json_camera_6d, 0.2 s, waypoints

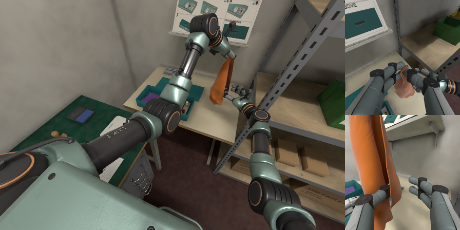R 317 -141 751, -25 -70 67, 97 -19 17, 26, tips 0 -22 145, 12 21 147, -12 21 146. L 259 -267 612, 67 7 74, 47 73 -50, 0, tips 0 7 146, 12 -3 148, -12 -3 147. Base. Head 22 50. Camera 1490, 0 -64 -77
{"right": {"position": [0.317, -0.141, 0.751], "rotation": [-0.015, -0.693, -0.721, 0.967, -0.192, 0.165], "gripper": 0.026, "thumb": [0.000, -0.022, 0.145], "index": [0.012, 0.021, 0.147], "middle": [-0.012, 0.021, 0.146]}, "left": {"position": [0.259, -0.267, 0.612], "rotation": [0.568, -0.685, -0.456, 0.472, 0.725, -0.501], "gripper": 0.000, "thumb": [0.000, 0.007, 0.146], "index": [0.012, -0.003, 0.148], "middle": [-0.012, -0.003, 0.147]}, "base": [0.000, 0.000, 0.000], "head": [0.383, 0.872]}

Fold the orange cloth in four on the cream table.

{"right": {"position": [0.318, -0.133, 0.761], "rotation": [-0.015, -0.693, -0.721, 0.967, -0.193, 0.165], "gripper": 0.026, "thumb": [0.000, -0.022, 0.145], "index": [0.012, 0.022, 0.147], "middle": [-0.012, 0.021, 0.147]}, "left": {"position": [0.259, -0.267, 0.612], "rotation": [0.568, -0.685, -0.456, 0.472, 0.725, -0.501], "gripper": 0.000, "thumb": [0.000, -0.012, 0.136], "index": [0.012, 0.013, 0.140], "middle": [-0.012, 0.010, 0.140]}, "base": [0.000, 0.000, 0.000], "head": [0.383, 0.872]}
